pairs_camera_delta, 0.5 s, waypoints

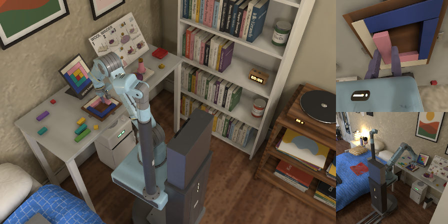R -398 -71 1892, 9 72 69, -60 59 -54, 24. Base. Camera 1393, -1 -68 -73

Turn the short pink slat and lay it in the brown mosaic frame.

position x=-1 y=+2 z=+1 rotation rx=+0.2 ry=+0.0 rz=+0.0 grip=-24
